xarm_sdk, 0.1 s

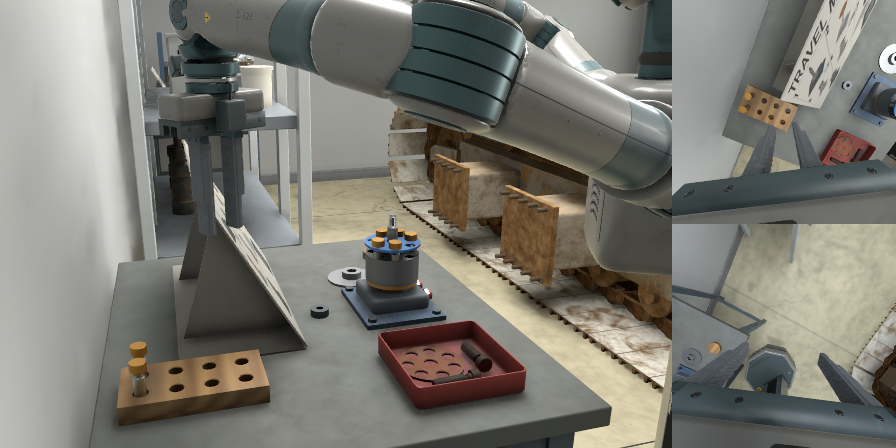R 441 -458 333, 0 0 -100, -64 -77 0, 128. L 635 404 232, 0 0 -100, -46 -89 0, 32. Base. Camera 291 1117 470, 24 -92 -30, -97 -25 -1
right.set_servo_cartesian([441.0, -457.7, 333.1, -179.8, -0.1, -40.0])
right.set_gripper_position(850)
left.set_servo_cartesian([635.0, 403.6, 232.2, 179.9, 0.1, -27.3])
left.set_gripper_position(211)
base.move(0.0, 0.0, 0.0)

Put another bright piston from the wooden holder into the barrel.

right.set_servo_cartesian([441.3, -457.7, 333.0, -179.8, -0.1, -40.0])
left.set_servo_cartesian([668.1, 422.7, 240.4, 180.4, 0.3, -20.8])
base.move(0.0, 0.1, 0.0)
